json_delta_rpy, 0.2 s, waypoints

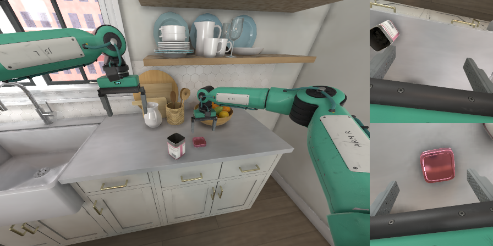R 696 -213 110, -1 0 -100, 0 100 0, 110. L 570 122 316, 0 0 -100, 0 100 0, 110. Camera 145 -15 517, 83 -14 -53, -16 -99 0

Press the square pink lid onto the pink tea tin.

{"right": {"position": {"x": 7.0, "y": 10.4, "z": -28.1}, "rotation": {"roll": 0.3, "pitch": -0.2, "yaw": 0.0}}, "left": {"position": {"x": -0.2, "y": -0.2, "z": -0.2}}}
